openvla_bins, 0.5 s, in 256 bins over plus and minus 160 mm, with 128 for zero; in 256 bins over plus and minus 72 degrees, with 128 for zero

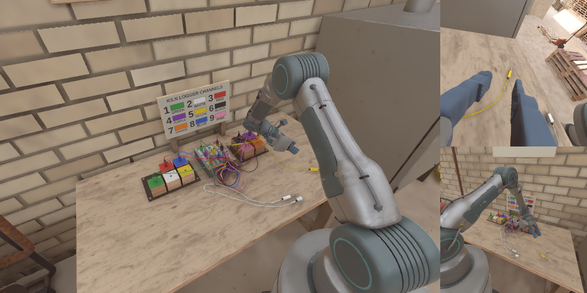R 344 17 955, 81 52 27, -4 52 -85, 42. Base. Camera 760, -3 -77 -64

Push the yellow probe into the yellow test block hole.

202 162 141 130 141 110 118 128 128 128
